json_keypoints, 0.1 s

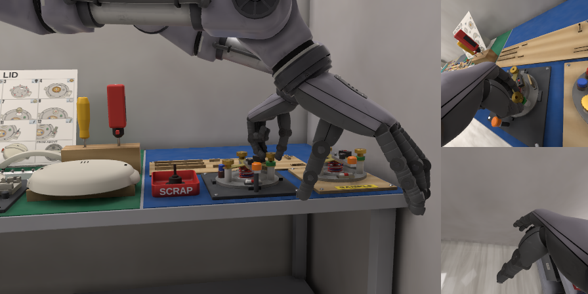R 623 -8 113, 0 0 -100, 100 0 0, 96, tips 15 -12 123, 26 105 124, 5 106 125, -16 106 122, -40 102 103. L 433 450 69, 0 0 -100, 92 -39 0, 21, tips 15 -27 125, 22 -66 126, 5 -61 125, -11 -40 66, -27 -38 59. Base. Camera 627 -523 253, -30 94 -17, 95 30 -1
{"right": {"points": [622.7, -8.2, 233.1, 564.6, -8.3, 113.1, 680.6, -8.2, 113.1], "thumb": [15.0, -12.0, 123.1], "index": [25.9, 105.4, 124.4], "middle": [5.0, 106.3, 125.3], "ring": [-16.1, 106.2, 121.7], "little": [-39.7, 102.0, 103.2]}, "left": {"points": [432.6, 449.6, 188.6, 451.5, 441.6, 68.6, 414.0, 457.4, 68.5], "thumb": [15.0, -27.4, 124.6], "index": [22.1, -65.5, 125.6], "middle": [5.0, -60.7, 125.4], "ring": [-11.3, -40.2, 66.0], "little": [-27.1, -37.6, 59.1]}, "base": [0.0, 0.0, 0.000]}

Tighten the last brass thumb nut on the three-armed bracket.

{"right": {"points": [622.4, -8.3, 233.0, 564.4, -8.4, 113.0, 680.4, -8.3, 113.0]}, "left": {"points": [431.8, 449.4, 188.0, 440.6, 440.8, 68.0, 423.8, 458.4, 68.0], "thumb": [15.5, -34.4, 122.5], "index": [22.2, -61.9, 124.5], "middle": [5.0, -58.4, 124.1], "ring": [-11.3, -40.2, 63.5], "little": [-27.1, -37.6, 56.1]}}
